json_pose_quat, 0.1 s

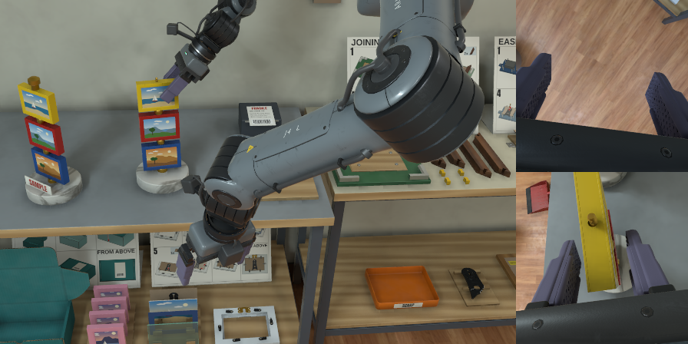R 512 -188 264, 63 26 -73, 39 -92 0, 46. L 287 374 243, 22 -27 -94, -78 -62 0, 94. Base. Camera 140 1102 953, 8 -82 -57, -99 -13 4
{"right": {"position": [0.512, -0.188, 0.264], "rotation": [0.074, -0.913, -0.182, -0.358], "gripper": 0.046}, "left": {"position": [0.287, 0.374, 0.243], "rotation": [0.074, 0.887, -0.427, 0.158], "gripper": 0.094}, "base": [0.000, 0.000, 0.000]}

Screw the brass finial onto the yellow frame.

{"right": {"gripper": 0.056}}
